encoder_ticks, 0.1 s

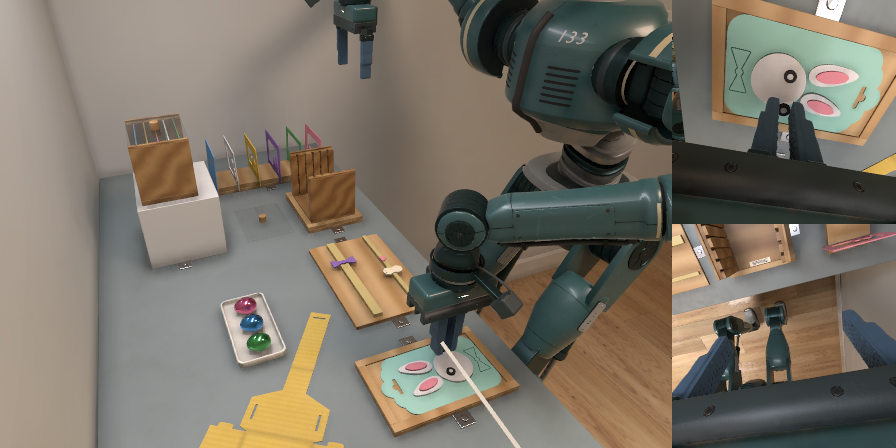R joints -28 133 44 111 -53 83 -135, 389 -245 305, 0 0 -100, 0 -100 0, 110. L joints 88 55 -103 96 -93 74 -49, 475 299 47, 1 0 -100, 100 1 1, 12. Torso joints 372. Base. Camera 803 724 575, -30 -79 -53, -93 36 -1
1730,3561,2547,3314,1448,2996,515,110,3044,2679,872,3138,985,2895,1495,12,372,0,0,2048

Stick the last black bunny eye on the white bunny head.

1729,3560,2546,3315,1447,2995,515,110,3040,2684,864,3126,983,2883,1479,9,372,0,0,2048
